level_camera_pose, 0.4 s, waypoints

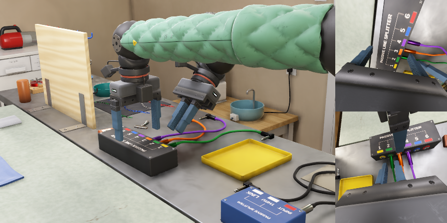R 9 356 972, -54 71 -45, -64 0 77, 20. L -83 347 934, 0 100 0, 77 0 64, 96. Camera 1286, -1 31 95, 100 4 0
R502589493446571455436500577020 L479587484500600500577500564096

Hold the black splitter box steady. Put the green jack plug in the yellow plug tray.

R498597490446570454435500576020 L479595484500600500577500564096
